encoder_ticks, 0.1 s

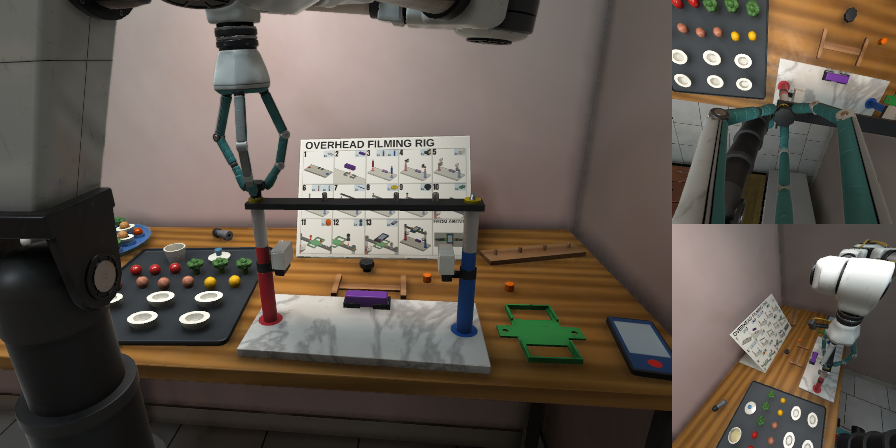R joints 79 51 -78 134 -93 98 13, 303 -132 1071, 0 0 -100, -35 -93 0, 28, tips 0 -19 199, 17 10 199, -18 11 199. Torso joints 473. Base. Camera -346 -366 1253, 92 15 -35, 14 -99 -5
2950,2625,1163,3570,994,3161,2195,28,0,-19,199,17,10,199,-18,11,199,473,0,0,2048

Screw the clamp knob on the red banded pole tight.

2946,2627,1167,3572,994,3162,2587,13,0,-6,195,0,3,193,-2,-2,193,473,0,0,2048
